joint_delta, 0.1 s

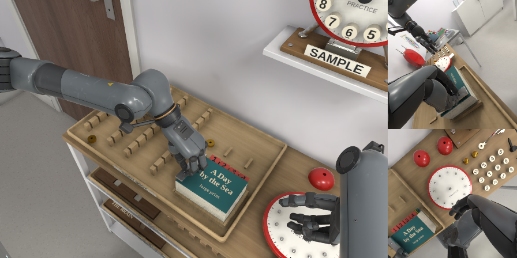R joints 38 74 -36 94 102 -90 95, 534 -314 167, -28 81 -52, 16 -50 -85, 45, tips 17 16 123, 26 78 125, 6 78 124, -13 40 66. L joints 50 40 -61 109 70 -55 -15, 500 -58 106, 4 -3 -100, -10 99 -4, 5, tips 16 -36 123, 24 -57 123, 6 -59 125, -14 -42 57. Torso joints 638. Base. Camera 193 -340 727, 50 43 -75, 67 -74 2

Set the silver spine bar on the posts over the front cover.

R500499499498499501498501t500500500i500500500m500500500r500500500 L494506489507480524506495t502487495i500505498m500508496r500500501 T501 B500500500
